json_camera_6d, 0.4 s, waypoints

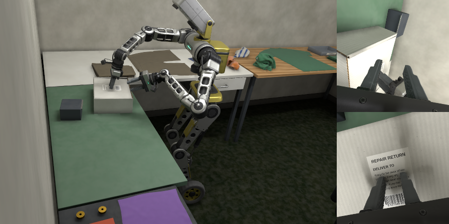R -358 -165 1770, -35 84 42, -23 -51 83, 29. L -216 -150 1625, -95 27 14, -30 -77 -56, 40. Base. Camera 895, 11 -86 -50
{"right": {"position": [-0.358, -0.165, 1.770], "rotation": [-0.909, -0.191, -0.371, -0.230, -0.513, 0.827], "gripper": 0.029}, "left": {"position": [-0.216, -0.150, 1.625], "rotation": [0.039, 0.581, -0.813, -0.301, -0.769, -0.564], "gripper": 0.040}, "base": [0.000, 0.000, 0.000]}

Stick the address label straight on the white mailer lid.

{"right": {"position": [-0.358, -0.162, 1.772], "rotation": [-0.910, -0.186, -0.370, -0.231, -0.514, 0.826], "gripper": 0.029}, "left": {"position": [-0.200, -0.123, 1.571], "rotation": [0.043, 0.582, -0.812, -0.301, -0.768, -0.566], "gripper": 0.040}, "base": [0.000, 0.000, 0.000]}
